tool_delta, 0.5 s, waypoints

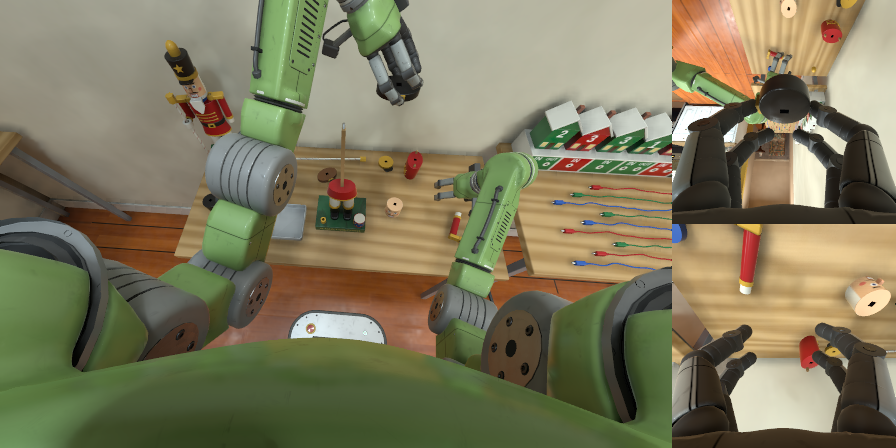R 354 653 413, 1 92 39, -100 -1 3, 70, tips 18 -43 147, 18 43 147, -18 43 147, -18 -43 146. L 125 296 424, 61 79 -5, 7 1 100, 52, tips 18 33 147, 18 -35 147, -18 -19 144, -18 19 144. Base. Camera 799, -1 90 43, 100 1 0

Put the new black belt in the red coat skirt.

R500503499501500500501t500500500i500501500m500500500r500500500 L503499496500499500485t500494499i499511499m500494501r500506502 B477595500
